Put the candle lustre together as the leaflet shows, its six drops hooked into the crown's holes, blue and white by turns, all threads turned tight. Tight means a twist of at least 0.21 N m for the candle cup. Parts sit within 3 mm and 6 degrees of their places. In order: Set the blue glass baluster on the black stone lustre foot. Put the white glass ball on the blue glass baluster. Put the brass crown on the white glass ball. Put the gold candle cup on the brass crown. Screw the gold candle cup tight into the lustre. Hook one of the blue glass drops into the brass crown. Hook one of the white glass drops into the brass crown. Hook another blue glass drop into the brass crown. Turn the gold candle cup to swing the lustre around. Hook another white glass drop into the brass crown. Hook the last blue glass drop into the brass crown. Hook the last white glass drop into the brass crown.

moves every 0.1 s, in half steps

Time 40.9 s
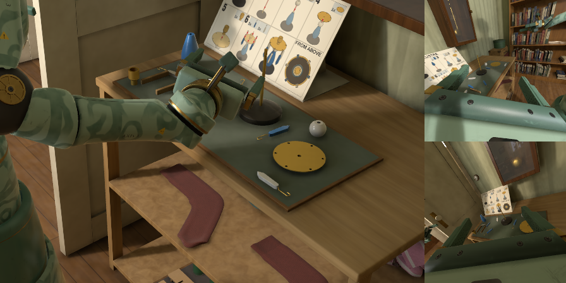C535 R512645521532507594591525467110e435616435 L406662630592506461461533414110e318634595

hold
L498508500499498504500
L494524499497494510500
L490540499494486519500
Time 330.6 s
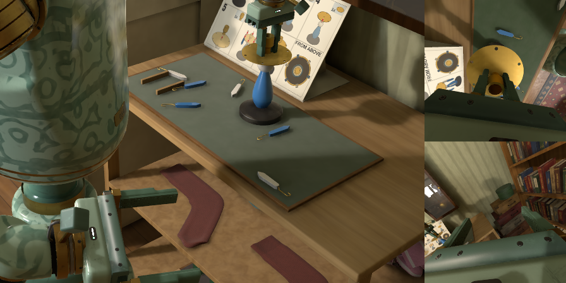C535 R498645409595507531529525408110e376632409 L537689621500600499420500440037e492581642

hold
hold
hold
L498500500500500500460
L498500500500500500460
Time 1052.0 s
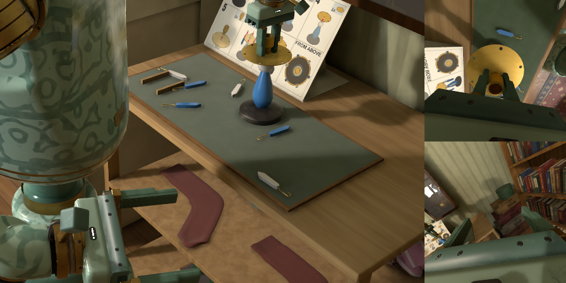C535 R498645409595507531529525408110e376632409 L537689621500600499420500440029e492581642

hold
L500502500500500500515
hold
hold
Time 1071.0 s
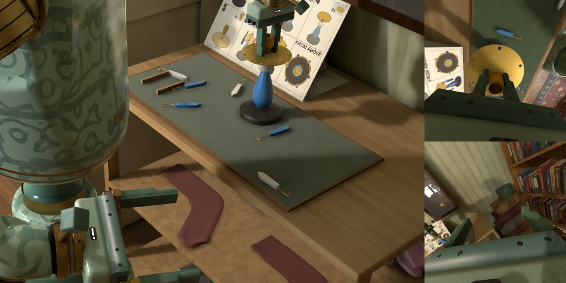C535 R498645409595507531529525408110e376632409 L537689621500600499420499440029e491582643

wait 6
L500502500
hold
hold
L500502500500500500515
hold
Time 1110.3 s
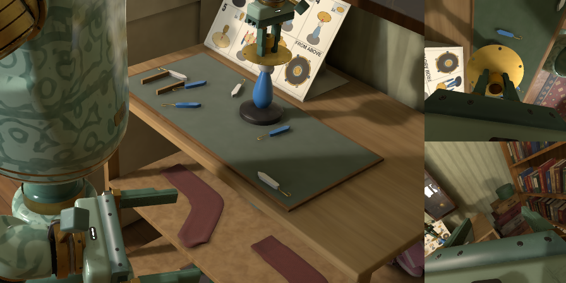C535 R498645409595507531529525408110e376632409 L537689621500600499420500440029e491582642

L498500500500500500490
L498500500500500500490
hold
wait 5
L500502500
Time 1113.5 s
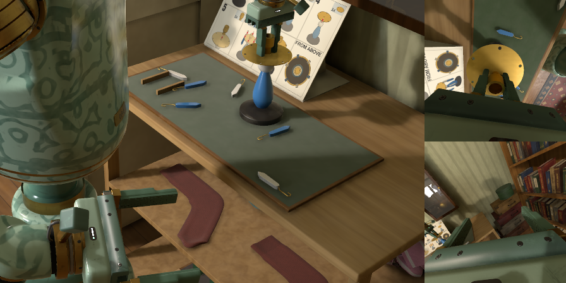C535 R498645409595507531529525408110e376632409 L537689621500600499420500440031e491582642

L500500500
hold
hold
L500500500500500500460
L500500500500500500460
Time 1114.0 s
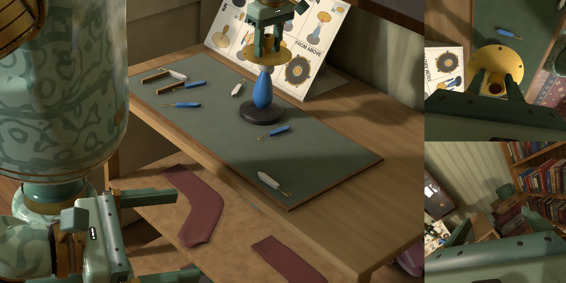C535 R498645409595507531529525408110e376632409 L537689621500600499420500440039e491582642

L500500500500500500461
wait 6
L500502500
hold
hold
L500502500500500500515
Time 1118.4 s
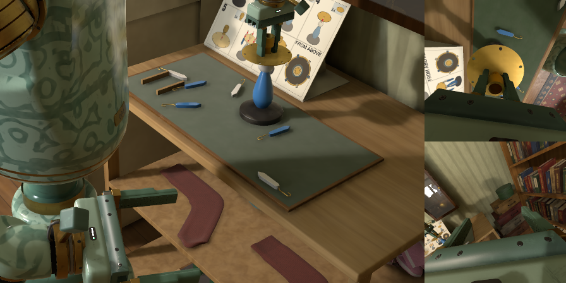C535 R498645409595507531529525408110e376632409 L537689621500600499420500440029e492582642

L498502500500500500515
hold
L500500500
hold
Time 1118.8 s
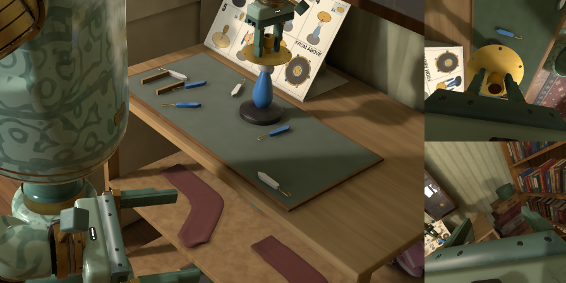C535 R498645409595507531529525408110e376632409 L537689621500600499420500440044e492582642

L500500502500500500460
L500500502500500498460
L500500500498500498470
hold
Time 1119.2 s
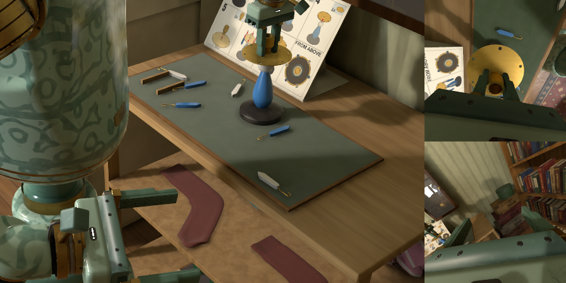C535 R498645409595507531529525408110e376632409 L537689621500600499420500440029e491582642

L500500500500500500500
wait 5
L498502500
hold
hold
L500502500500500500515
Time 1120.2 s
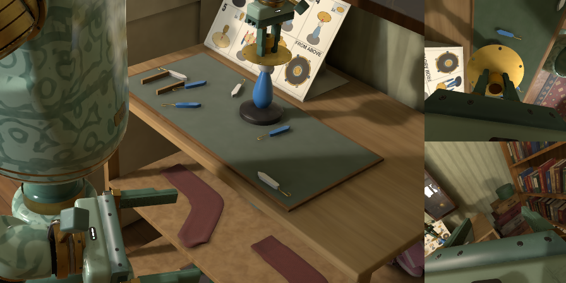C535 R498645409595507531529525408110e376632409 L537689621500600499420500440030e491582642

hold
L498500502
hold
L500500500500500500460
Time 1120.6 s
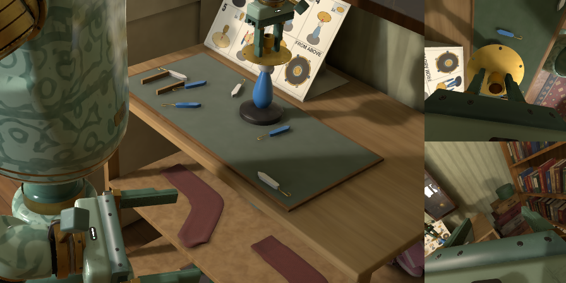C535 R498645409595507531529525408110e376632409 L537689622500600499420500440042e491582642

L500500500500500500460
L500500500500500500471
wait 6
L500502500
hold
hold
L500502500500500500515
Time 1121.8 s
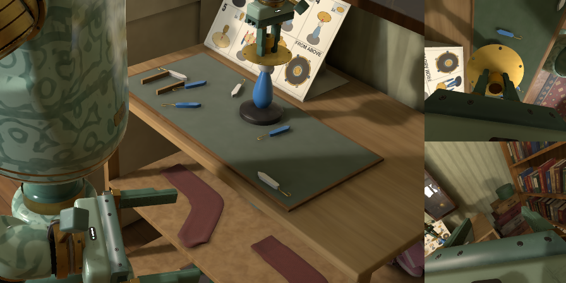C535 R498645409595507531529525408110e376632409 L537689621500600499420500440029e491582642

hold
L500500500
hold
hold
L498500500500500500460
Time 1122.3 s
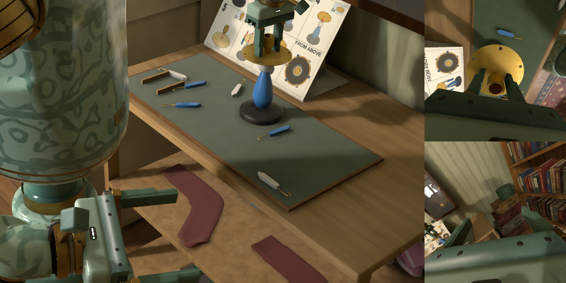C535 R498645409595507531529525408110e376632409 L537689621500600499420500440044e491582642

L498500500500500500460
L500500500500500500461
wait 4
L500502500
hold
hold
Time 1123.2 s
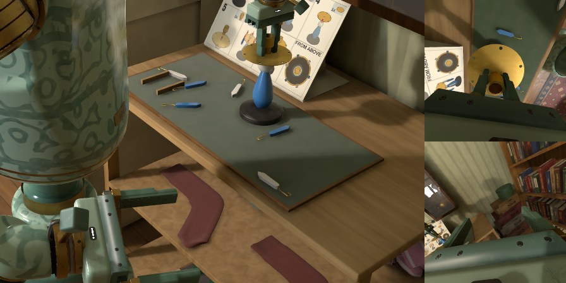C535 R498645409595507531529525408110e376632409 L537689621500600499420500440029e491582642

L500502500500500500515
hold
L500500500
hold
L500500500500500500460
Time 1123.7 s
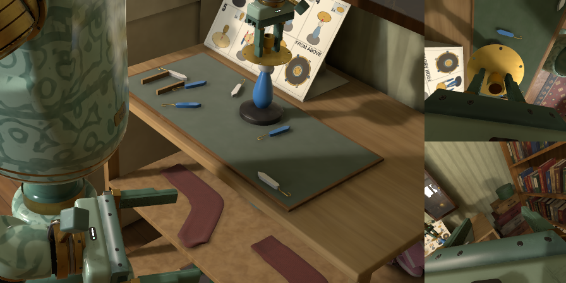C535 R498645409595507531529525408110e376632409 L537689621500600499420500440044e491582642

L500500500500500500460
L500500500500500500468
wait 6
L500502500
hold
hold
L498502500500500500515
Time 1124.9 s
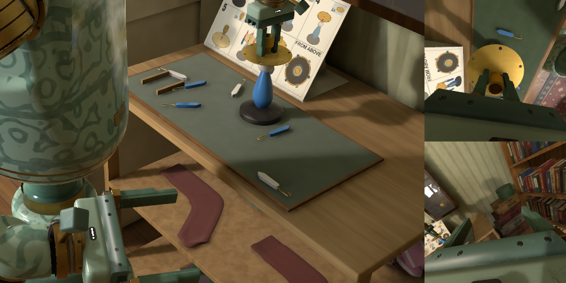C535 R498645409595507531529525408110e376632409 L537689621500600499420500440029e491582642

hold
L498500500
hold
hold
L500500500500500500460
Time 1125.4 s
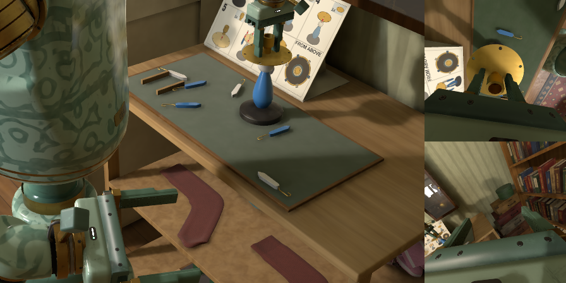C535 R498645409595507531529525408110e376632409 L537689621500600499420500440044e491581642

L500500500500500500460
L500500500500500500461
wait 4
L500502500
hold
hold
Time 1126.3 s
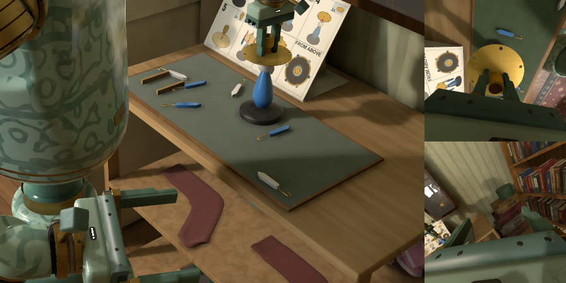C535 R498645409595507531529525408110e376632409 L537689621500600499420500440029e491582642

hold
L500502500500500500515
hold
L500500500
hold
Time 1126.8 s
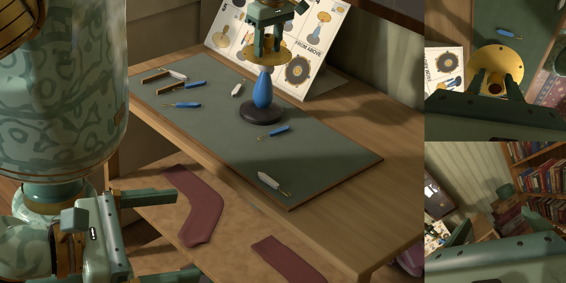C535 R498645409595507531529525408110e376632409 L537689621500600499420500440044e492581642

L500500502500500500460
L500500500500500500460
L500500500500500500468
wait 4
L500502500
hold
hold
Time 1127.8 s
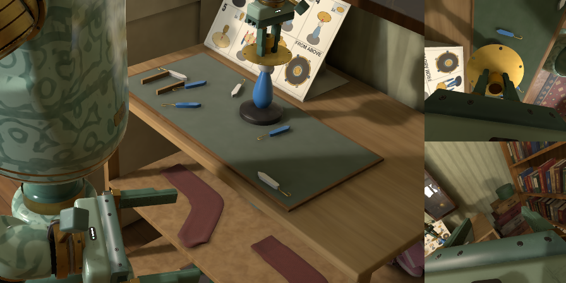C535 R498645409595507531529525408110e376632409 L537689621500600499420500440029e492581642

L500502500500500500515
hold
L500500500
hold
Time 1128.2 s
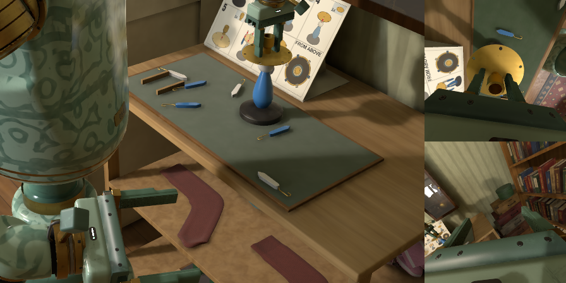C535 R498645409595507531529525408110e376632409 L537689621500600499420500440044e492581642

L498500500500500500460
L498500500500500500460
L500500500500500500471
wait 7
L500502500
hold
hold
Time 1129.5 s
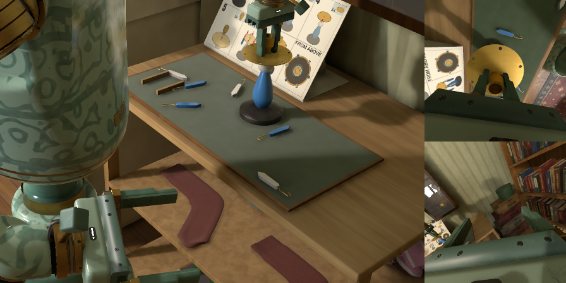C535 R498645409595507531529525408110e376632409 L537689621500600499420500440029e492581642

L500502500500500500515
hold
L498500500
hold
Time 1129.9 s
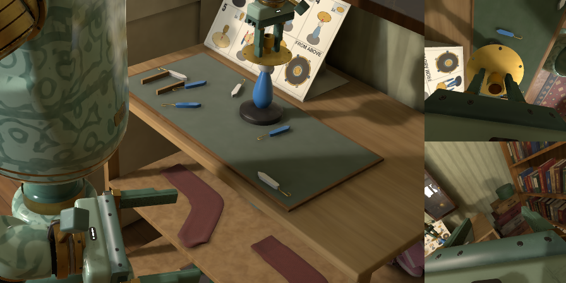C535 R498645409595507531529525408110e376632409 L537689621500600499420500440044e492581642

hold
hold
L500500500498500500460
L500500500498500500460
L500500500500500500460
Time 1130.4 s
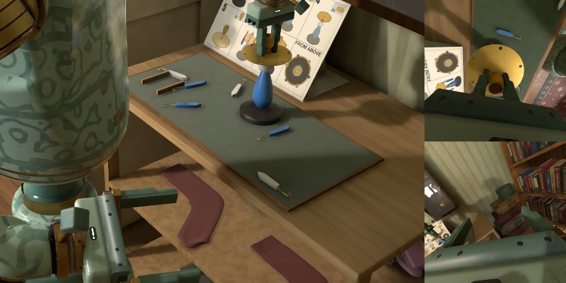C535 R498645409595507531529525408110e376632409 L537689621500600499420499440029e491582642

L500500500500500500490
L500500500500500500490
L500500500500500498490
hold
hold
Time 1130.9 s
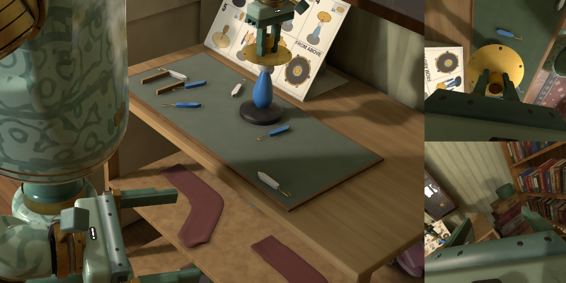C535 R498645409595507531529525408110e376632409 L537689621500600499420499440029e491582642

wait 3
L500502500
hold
hold
L500502500500500500515
hold
hold
L500500500
hold
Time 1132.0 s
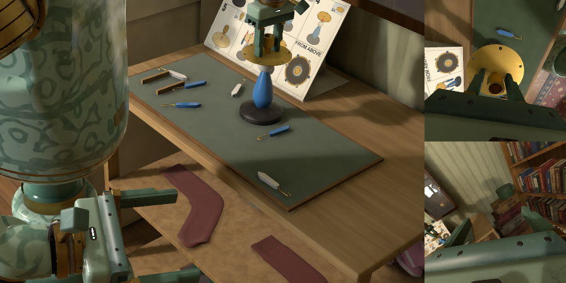C535 R498645409595507531529525408110e376632409 L537689621500600499420499440044e491582642

hold
L498500500500500500460
L500500500500500500460
L500500500500500500464
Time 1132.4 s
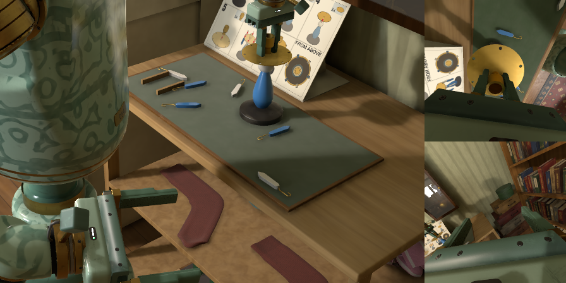C535 R498645409595507531529525408110e376632409 L537689621500600499420500440029e491582642

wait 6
L500502500
hold
hold
L500502500500500500515
hold
L500500500
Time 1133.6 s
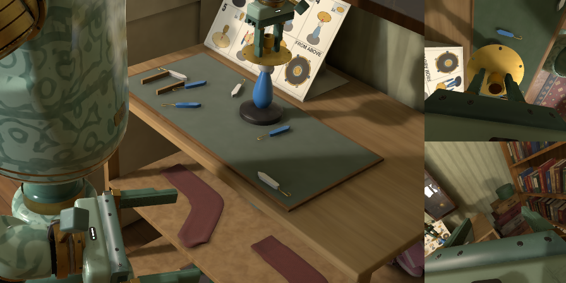C535 R498645409595507531529525408110e376632409 L537689621500600499420500440044e491582642

hold
L500500500500500500460
L498500500500500500460
L498500500500500500461
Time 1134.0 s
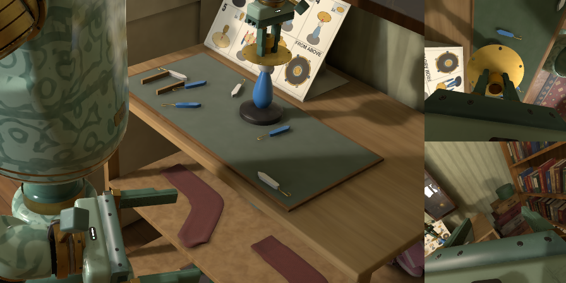C535 R498645409595507531529525408110e376632409 L537689621500600499420500440029e491581642

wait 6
L500502500
hold
hold
hold
L498502502500500500515
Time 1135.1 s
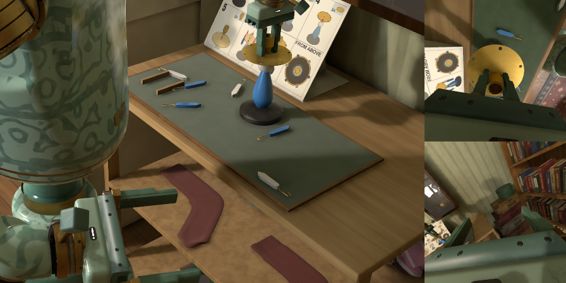C535 R498645409595507531529525408110e376632409 L537689621500600499420500440029e491581642

hold
hold
L500500500
L500500500500500500460
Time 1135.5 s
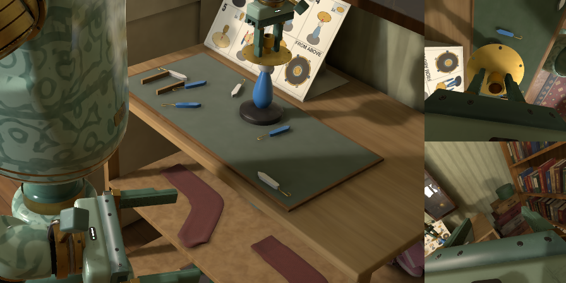C535 R498645409595507531529525408110e376632409 L537689621500600499420500440044e491582642

L500500500500500500460
L500500500500500500460
L500500500500500500490
L500500500500500500490
L500500500500500500490
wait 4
L500502500
hold
hold
L500502500500500500515
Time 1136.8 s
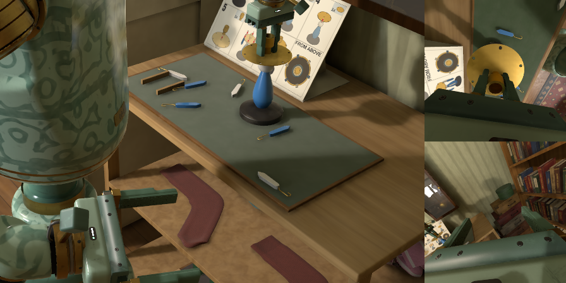C535 R498645409595507531529525408110e376632409 L537689622500600499420500440029e491581642

hold
hold
hold
L500500500500500500460
L500500500500500500460
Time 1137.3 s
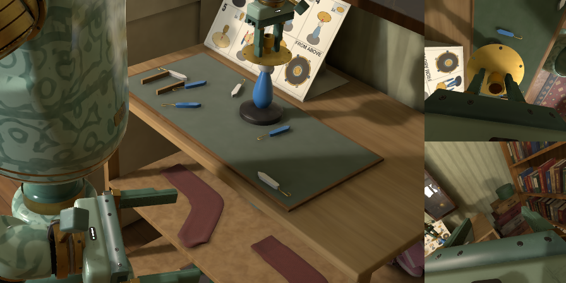C535 R498645409595507531529525408110e376632409 L537689622500600499420500440043e491581642

L500500500500500500460
L500500500500500500490
L500500500500500500490
L500500500500500500490
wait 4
L500502500
hold
hold
L500502500500500500515
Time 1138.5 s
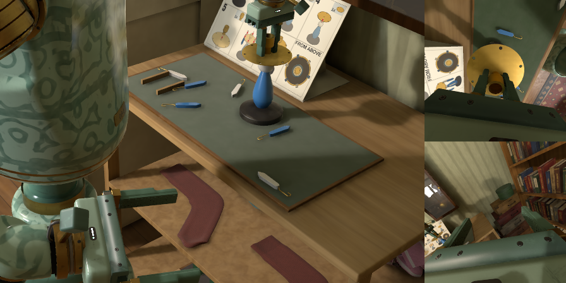C535 R498645409595507531529525408110e376632409 L537689621500600499420500440030e492581642

hold
L500502500
hold
L500500500500500500460
L500500500500500500460
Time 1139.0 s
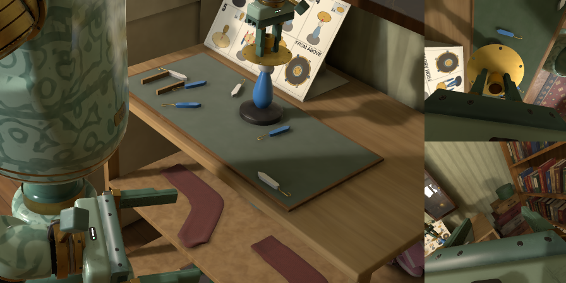C535 R498645409595507531529525408110e376632409 L537689621500600499420500440029e492581642

L500500500500500500465
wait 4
L500502500
hold
hold
L500502500498500500515
hold
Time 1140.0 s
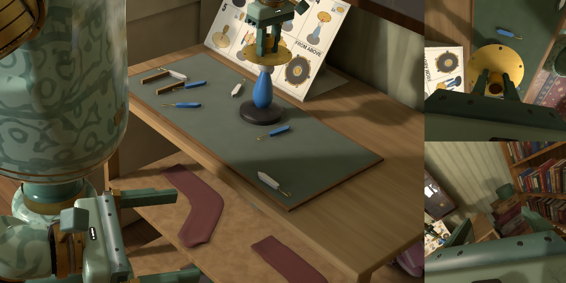C535 R498645409595507531529525408110e376632409 L537689621500600499420499440043e492581642

L500500500
hold
L500500500500500500460
L498500500500500500460
L498500500500500500460
